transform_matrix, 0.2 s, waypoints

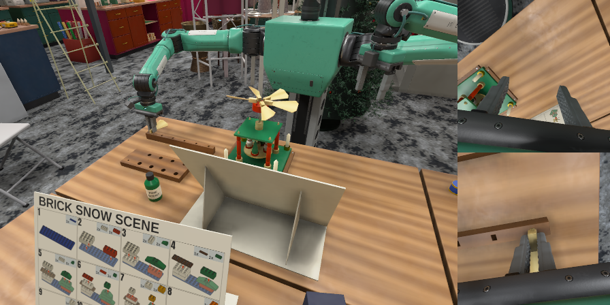R 579 -488 45, 7 0 -100, 13 -99 0, 11. L 412 310 313, 0 0 -100, 61 80 0, 70. Base. Camera 1243 337 606, -69 -44 -57, -52 85 -3
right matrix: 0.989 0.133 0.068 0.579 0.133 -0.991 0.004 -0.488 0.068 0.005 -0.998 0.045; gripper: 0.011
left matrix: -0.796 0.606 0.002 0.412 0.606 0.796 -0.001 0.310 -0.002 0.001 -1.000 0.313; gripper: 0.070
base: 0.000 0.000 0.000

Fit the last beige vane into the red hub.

right matrix: 0.988 0.142 0.067 0.578 0.142 -0.990 0.005 -0.487 0.067 0.004 -0.998 0.070; gripper: 0.000
left matrix: -0.796 0.606 0.002 0.412 0.606 0.796 -0.002 0.310 -0.003 0.000 -1.000 0.313
